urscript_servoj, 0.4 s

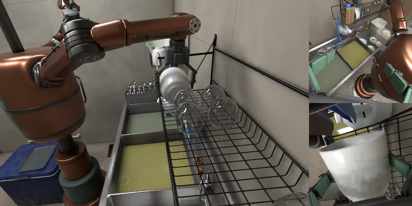R joints -16 114 5 67 -61 94 -68, 377 -676 744, -6 6 -100, 71 -70 -9, 138. L joints 77 60 -22 102 -50 89 -26, 366 72 1001, -10 -77 -63, -98 17 -5, 138. Torso joints 656. Camera -169 -1090 1051, 61 63 -48, 67 -73 -9
servoj([-0.2756, 1.9974, 0.0905, 1.1754, -1.0698, 1.6383, -1.1945]) # right
rq_move(0) # right
servoj([1.3382, 1.0471, -0.3825, 1.7794, -0.8728, 1.5447, -0.4577]) # left
rq_move(0) # left
set_torso([0.656])

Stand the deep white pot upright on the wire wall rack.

servoj([-0.2783, 2.0003, 0.0906, 1.1740, -1.0660, 1.6377, -1.1960]) # right
rq_move(74) # right
